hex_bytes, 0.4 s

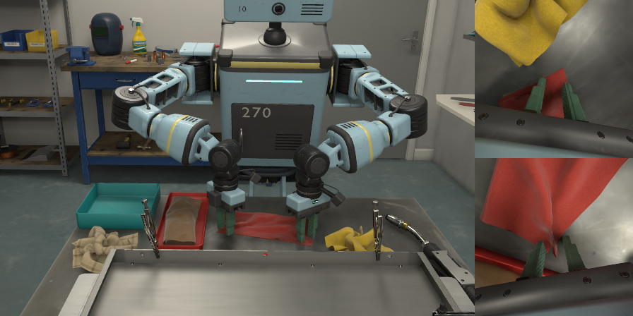R -25 641 1133, 0 100 0, 59 0 -81, 31. L 186 641 1096, 0 100 -1, -82 0 -57, 28. Base. Camera 659, 0 36 93, 100 -1 0

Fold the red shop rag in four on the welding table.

7C97F964A8007FD81DAE18287E6655800800800B7C800800800
